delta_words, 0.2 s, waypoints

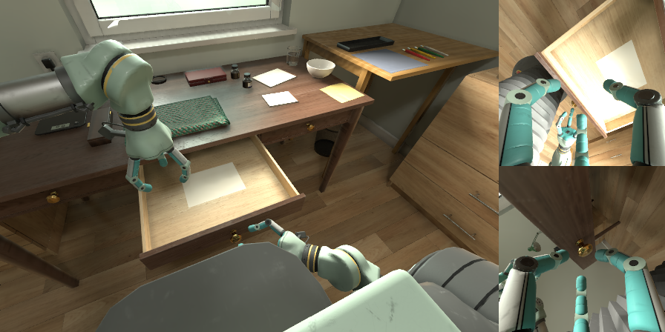R 3 556 251, -87 30 39, -21 48 -85, 49, tips 0 -31 146, 27 16 147, -31 17 148. L -201 373 331, -1 100 1, -35 -1 94, 73, tips 0 45 147, 39 -22 147, -38 -22 147. Base. Head -23 46. Camera 1252, 0 72 69, 100 0 0

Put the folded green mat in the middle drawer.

R right 20 up 35 tipaway 1 ccw 10 tipleft 1 open 24t500487501i511506500m491506499 L left 10 down 5 away 15 tipnear 1 open 1t500500500i500500500m500500500 B500500500
